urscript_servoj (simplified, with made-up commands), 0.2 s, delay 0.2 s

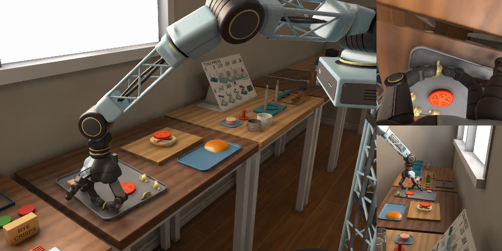R joints -41 79 -28 62 39 47 22, 811 375 9, 1 0 -100, 96 -28 1, 12, tips 0 -19 158, 30 124 157, 0 16 161, -30 122 160. Torso joints 732. Base. Camera 379 1153 606, 20 -91 -36, -98 -21 0
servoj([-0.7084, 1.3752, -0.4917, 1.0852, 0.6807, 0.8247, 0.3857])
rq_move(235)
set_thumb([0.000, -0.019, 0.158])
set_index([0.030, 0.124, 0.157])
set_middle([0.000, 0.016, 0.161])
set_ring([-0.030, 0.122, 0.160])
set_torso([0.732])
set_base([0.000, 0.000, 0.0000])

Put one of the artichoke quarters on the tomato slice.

servoj([-0.7117, 1.3303, -0.4982, 1.1313, 0.6795, 0.8292, 0.3669])
rq_move(255)
set_thumb([0.000, -0.018, 0.157])
set_index([0.030, 0.118, 0.162])
set_middle([0.000, 0.012, 0.160])
set_ring([-0.030, 0.120, 0.161])
set_base([0.000, 0.000, -0.0001])
